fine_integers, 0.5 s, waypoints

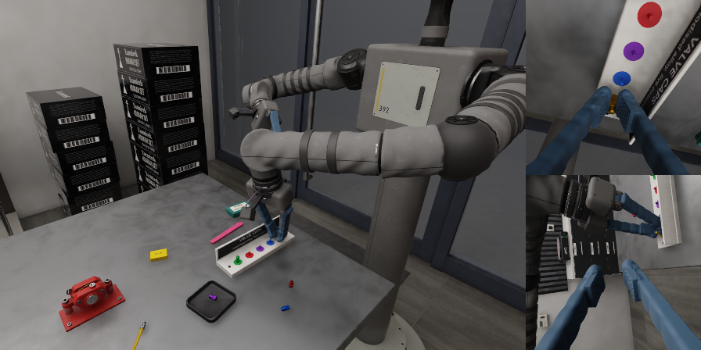R 465 -91 194, 27 87 -41, 14 -46 -88, 22. L 535 32 33, -25 -9 -96, 34 -94 0, 7. Camera 896 541 492, -47 -77 -43, -85 52 1
46453,-9142,19403,-20128,254,-3742,2218,53549,3221,3266,30227,5326,-4162,678

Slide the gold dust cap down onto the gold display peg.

46447,-9145,19406,-20129,252,-3732,2218,53501,3255,2747,30733,5391,-1411,619
